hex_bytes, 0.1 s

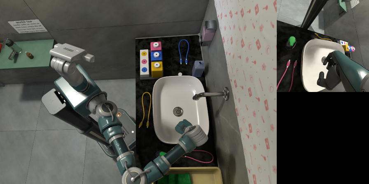R 153 1097 197, 37 93 -2, -73 30 61, 13, tips 17 27 106, 17 67 108, 6 43 74, -10 40 66, -21 39 59. Base. Camera 1348, -9 92 38, 100 10 0

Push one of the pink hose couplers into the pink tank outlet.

87979E8B17A18A5923DBC800800800800800800800800800800800800800800800800800800
